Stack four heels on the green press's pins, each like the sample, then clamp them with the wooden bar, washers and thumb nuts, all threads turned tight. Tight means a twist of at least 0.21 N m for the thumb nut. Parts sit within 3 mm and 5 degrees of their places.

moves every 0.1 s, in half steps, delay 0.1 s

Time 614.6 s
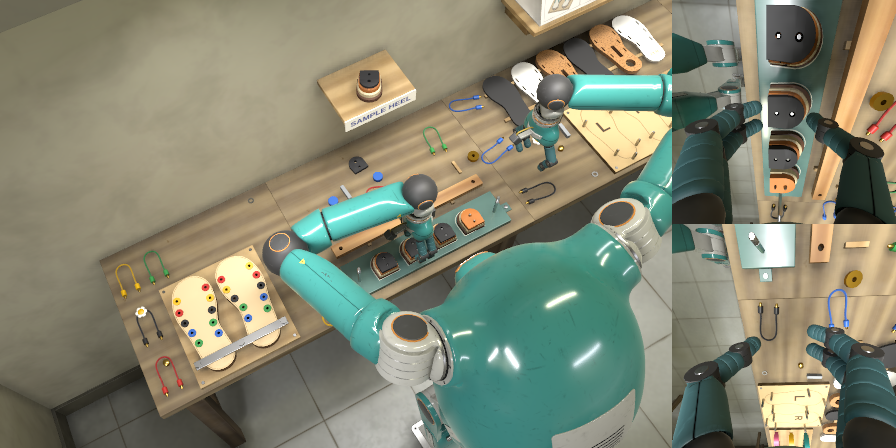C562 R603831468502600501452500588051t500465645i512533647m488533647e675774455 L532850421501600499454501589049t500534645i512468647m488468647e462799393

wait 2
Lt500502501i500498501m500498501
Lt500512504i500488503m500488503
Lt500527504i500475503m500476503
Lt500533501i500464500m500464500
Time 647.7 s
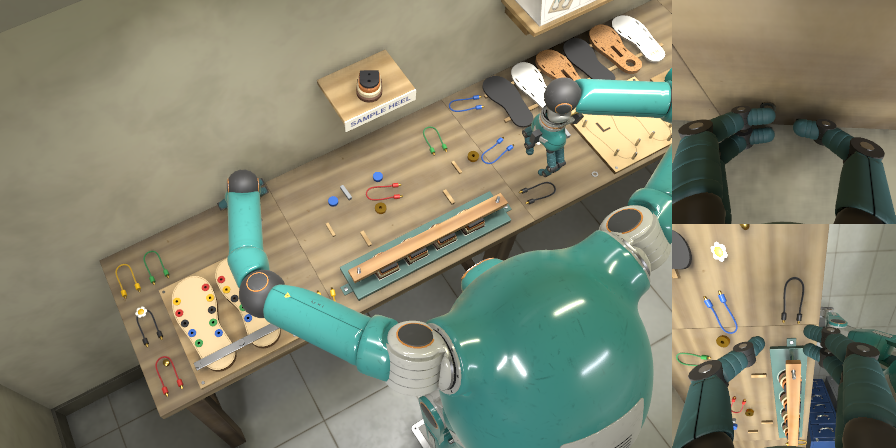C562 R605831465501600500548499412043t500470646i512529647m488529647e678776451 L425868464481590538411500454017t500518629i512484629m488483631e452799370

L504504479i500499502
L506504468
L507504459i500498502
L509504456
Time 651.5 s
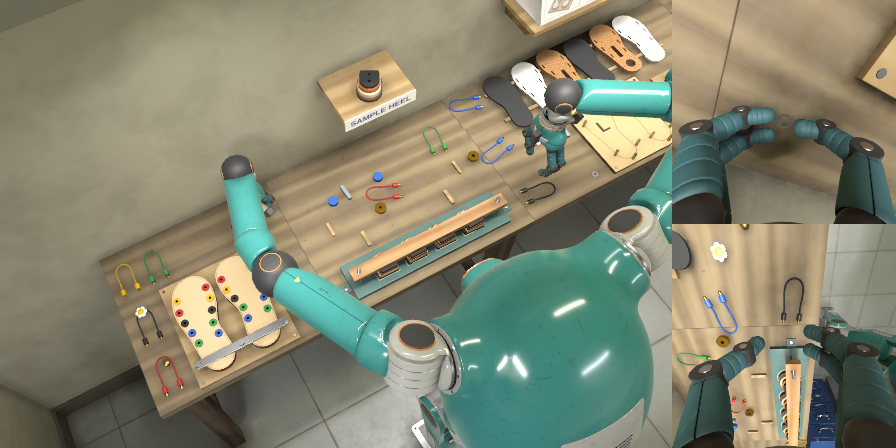C562 R605831465501600500548499412043t500470646i512529647m488529647e678776451 L433870449500600499435500424016t500517629i512484630m488484630e458797381

Lm500504500
Lt500497501i500504501m500504501
Lt500497501i500504501m500504501
L501506498i500504501m500504501
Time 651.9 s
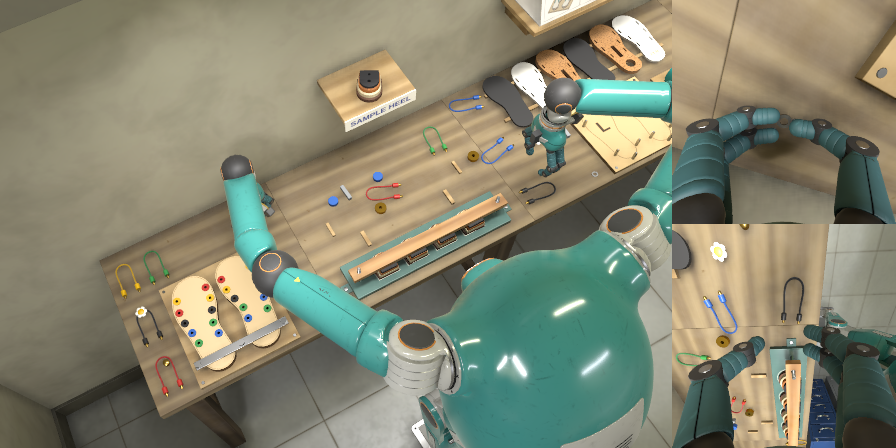C562 R605831465501600500548499412043t500470646i512529647m488529647e678776451 L433870449500600499436500424007t500513629i512489630m488489630e458797381

Lt500496500i500505500m500505500
L499506497t500501500i500501500m500501500
Lt500498499i500502499m500501499
Lt500496497i500503498m500503498
Li500503498
Li500504498m500504498
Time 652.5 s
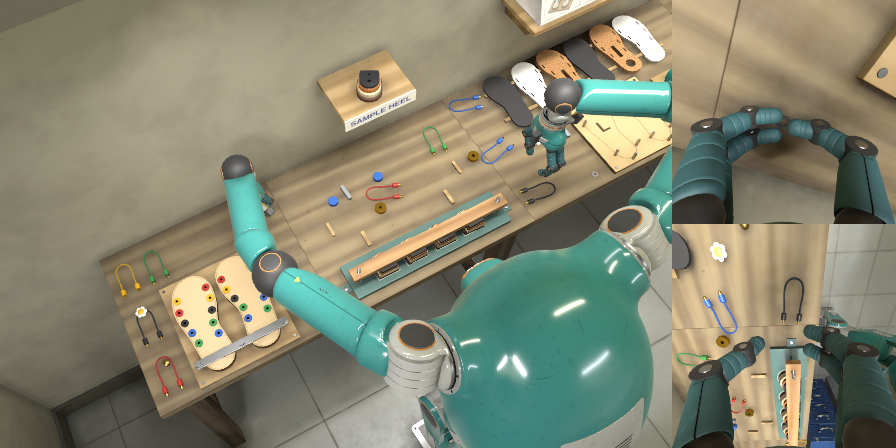C562 R605831465501600500548499412043t500470646i512529647m488529647e678776451 L433870449500600499435500424005t500513629i512490630m488490630e458797380

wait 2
L499504497
L499500497
L499494497
L499486497
L500476500
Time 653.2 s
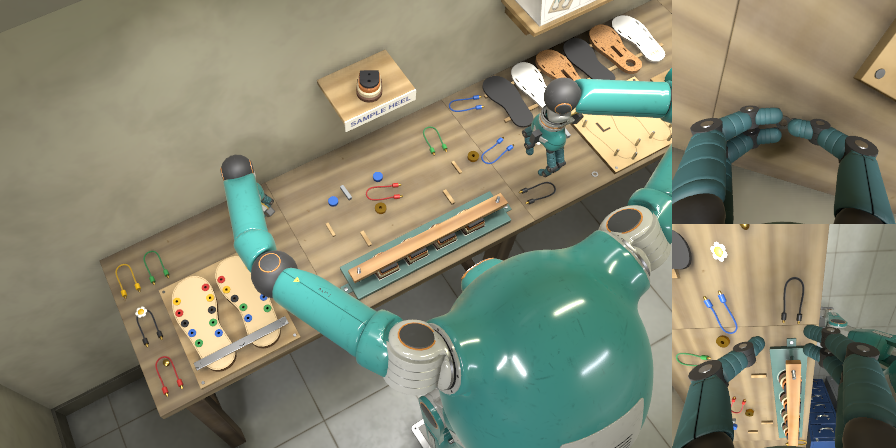C562 R605831465501600500548499412043t500470646i512529647m488529647e678776451 L433869449500600499435499424005t500513629i512490631m488490630e457797380

L504468500500506500500
L523458493500522500500
L542450482500538500500
L565456468501550498500
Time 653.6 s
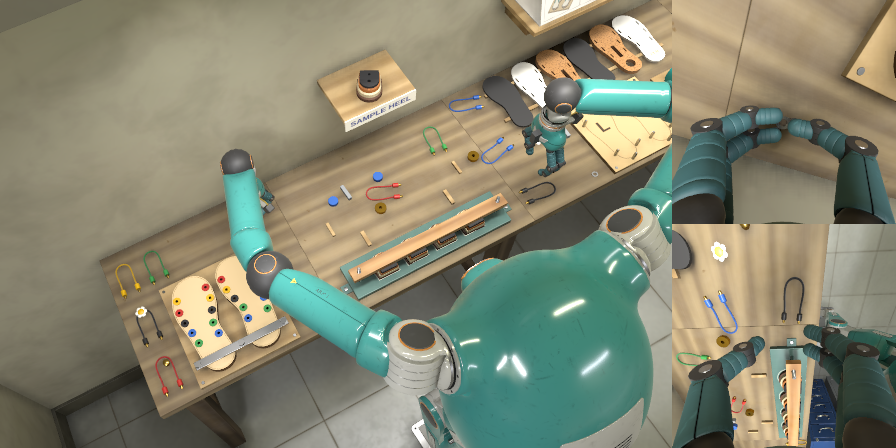C562 R605831465501600500548499412043t500470646i512529647m488529647e678776451 L436861448500600499427499431005t500513629i512490631m488490630e453792375

L586466458501556498500e467472443
L595476452500556500500
L596478450498556499500
L597480446498556499500
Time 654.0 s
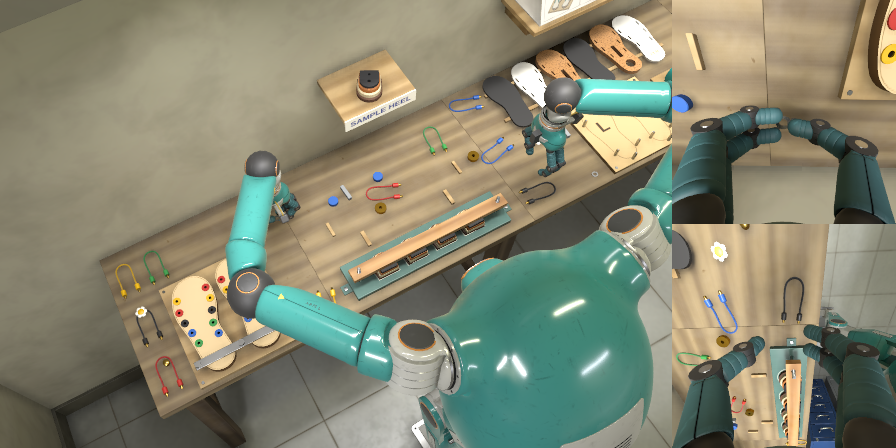C562 R605831465501600500548499412043t500470646i512529647m488529647e678776451 L455854438500600500406500466005t500513629i512490631m488490630e447787363

L598476444498554499500
L594474442498552499500
L593474441499552497500
L592472438499554497500
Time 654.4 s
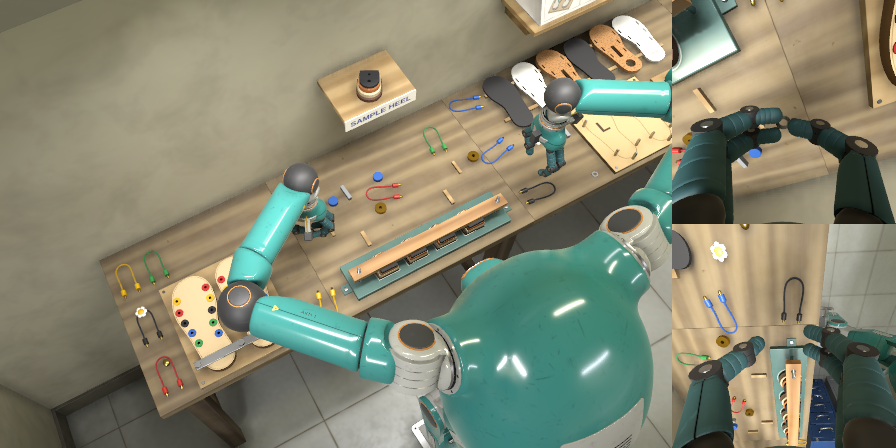C562 R605831465501600500548499412043t500470646i512529647m488529647e678776451 L475848426500600500400500506005t500513629i512490631m488490630e445783357

L590472437500554500500
L585472438500554500500e499480497
L578474441498554499500
L560486451498546499500
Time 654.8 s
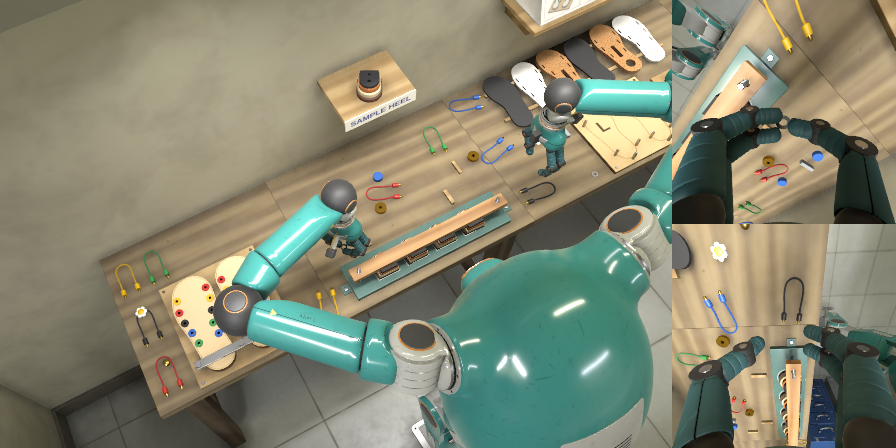C562 R605831465501600500548499412043t500470646i512529647m488529647e678776451 L494842412500600500411499546005t500513629i512490631m488490630e445780356

L540500467498534499500
L521508482498520499500
L509508494
L503506499
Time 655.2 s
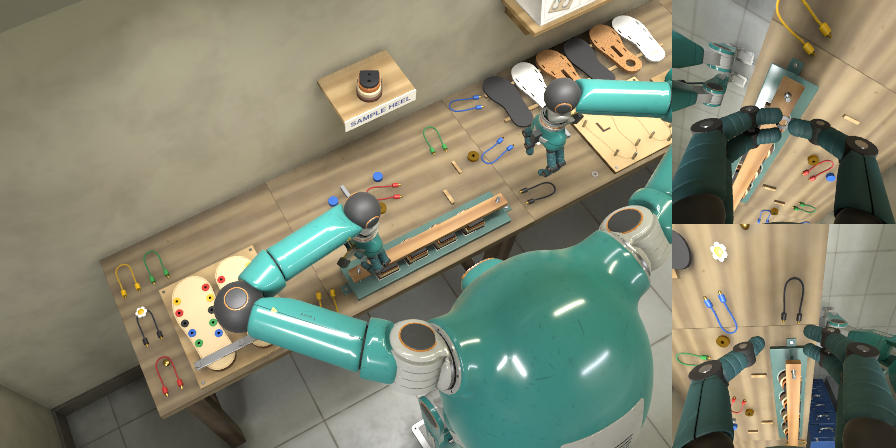C562 R605831465501600500548499412043t500470646i512529647m488529647e678776451 L502841406500600500424500564005t500513629i512490631m488490630e445781357

hold
hold
hold
hold
L491508496
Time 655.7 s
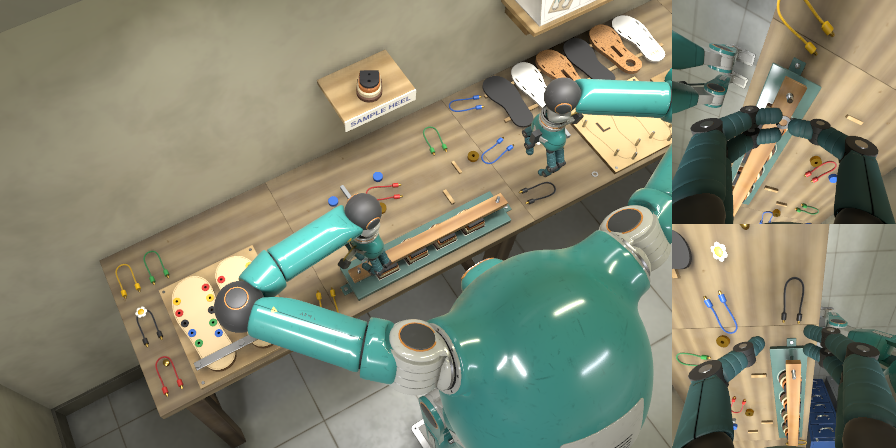C562 R605831465501600500548499412043t500470646i512529647m488529647e678776451 L502842406500600500423500564005t500513629i512490631m488490630e445781357

L481514493
L479518491
L485520493
L492516497
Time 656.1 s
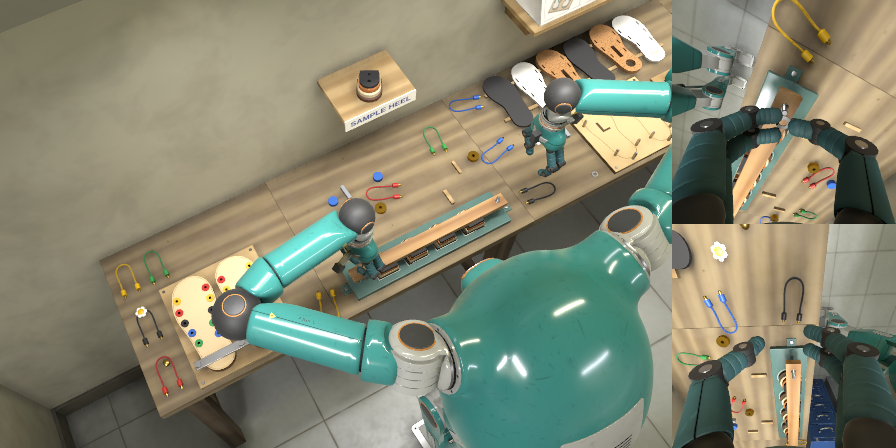C562 R605831465501600500548499412043t500470646i512529647m488529647e678776451 L499846404500600500423500564005t500513629i512490631m488490630e444782353

L498512499
L500508500
L500506500
L500506500
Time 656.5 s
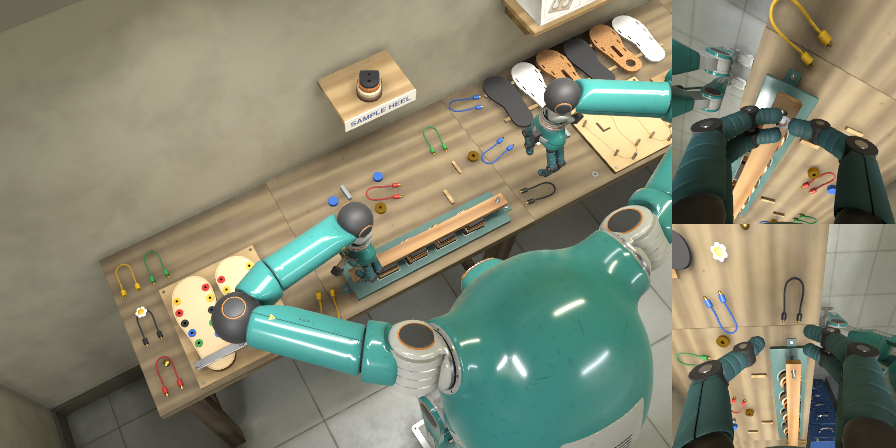C562 R605831465501600500548499412043t500470646i512529647m488529647e678776451 L498848404500600500423500564005t500513629i512490631m488490630e444783353

L500506500
L500506500
L500508500
L500510500
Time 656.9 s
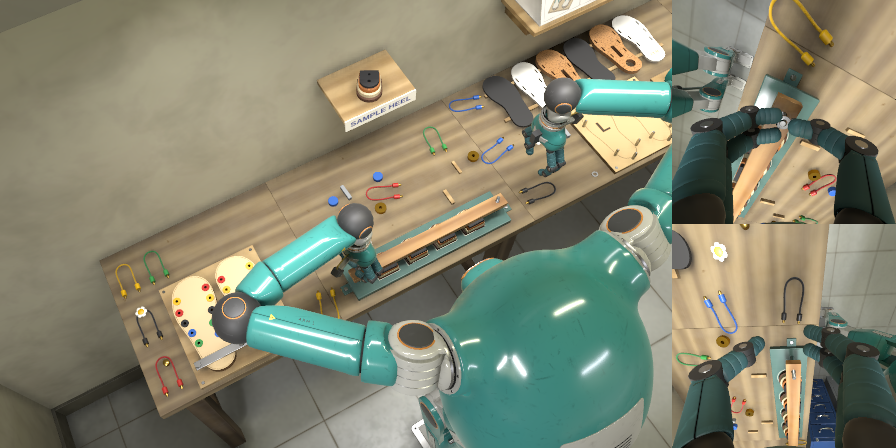C562 R605831465501600500548499412043t500470646i512529647m488529647e678776451 L498849404500600500423500564005t500513629i512490631m488490630e444784353

L500512500
L500510500
L500508500i500503499m500503499
Lt500499500i500501500m500501500
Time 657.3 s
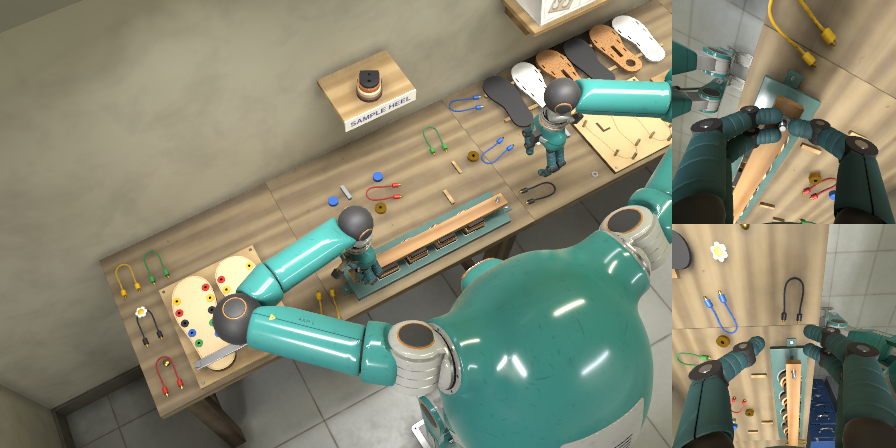C562 R605831465501600500548499412043t500470646i512529647m488529647e678776451 L498851404500600500423500564005t500513629i512490631m488490630e444785353

Lt500501500i500499500m500499500
Lt500503500i500498500m500498500
Lt500504500i500496500m500496500
Lt500506500i500493500m500493500
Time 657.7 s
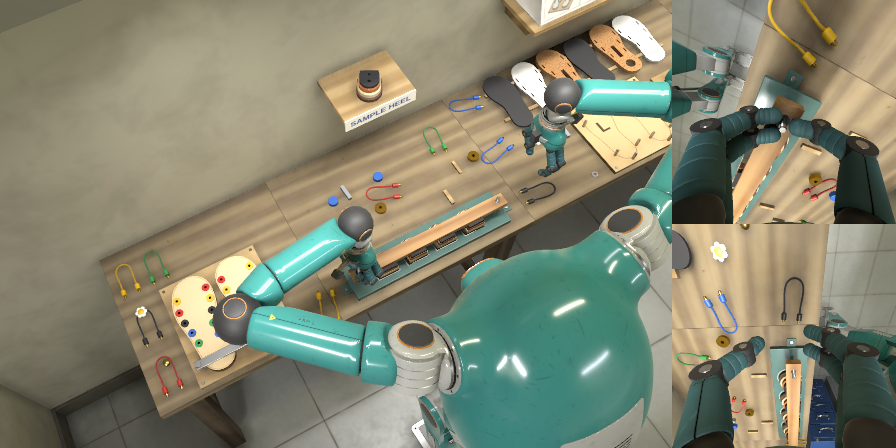C562 R605831465501600500548499412043t500470646i512529647m488529647e678776451 L498851404500600500423500564009t500515629i512489631m488489631e444785353

Lt500504500
hold
hold
hold
hold
